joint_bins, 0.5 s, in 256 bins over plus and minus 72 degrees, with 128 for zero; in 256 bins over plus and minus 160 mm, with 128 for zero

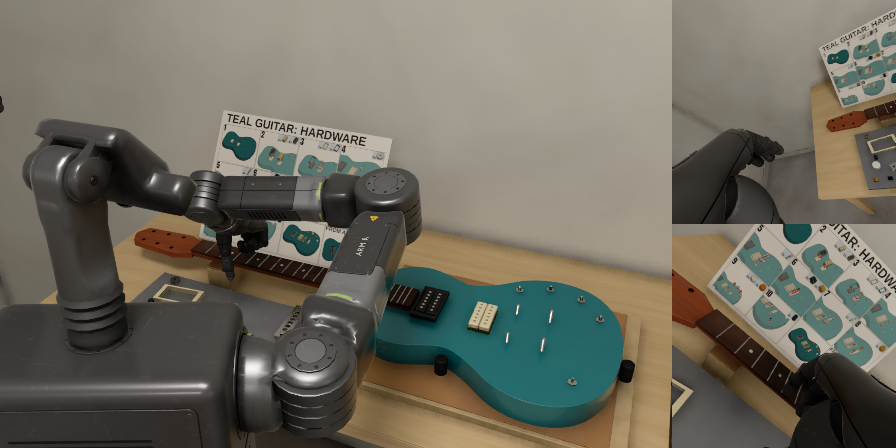R joints 105 22 -97 100 61 -90 98, 538 -60 106, 0 -1 -100, 94 -34 0, 40, tips 15 9 124, 15 84 126, 6 44 75, -10 40 66, -21 39 60. L joints 137 51 -67 95 95 -115 46, 389 270 460, 1 -1 -100, -100 0 -1, 96, tips 15 12 123, 21 -106 124, 4 -106 125, -13 -107 122, -28 -104 102. Torso joints 232. Base. Camera -529 -263 817, 86 2 -51, 1 -100 -2

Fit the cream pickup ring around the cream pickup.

123 95 128 92 128 131 125 106 128 128 128 128 128 128 128 128 128 128 128 128 128 128 128 128 128 128 128 128 128 128 255 128 128 128 128 128 128 128 128 128 128 128 128 128 128 128 128 128 128 128
